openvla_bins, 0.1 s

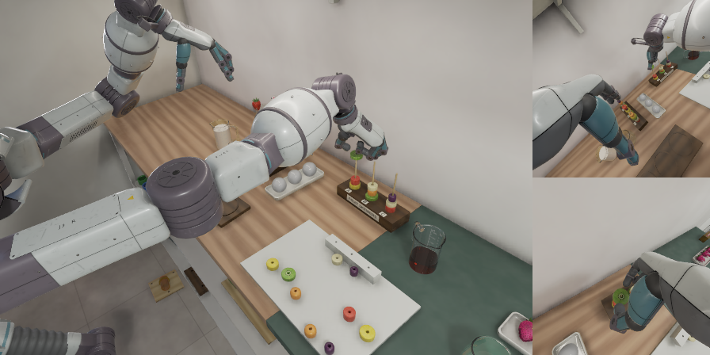R 266 -69 1032, -5 52 85, 94 32 -14, 27, tips 25 25 134, 25 90 135, 9 55 85. L -173 -275 990, 11 79 60, -94 28 -19, 119, tips 22 14 152, 30 -130 154, 6 -130 154. Base. Camera 756, -11 -79 -60

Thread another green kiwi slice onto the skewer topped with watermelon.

127 126 127 129 137 130 58 128 128 128 128 128 128 128 128 129 128 128 128 128 128 128 255 128 128 128 128 128 128 128 128 128 128 128 128
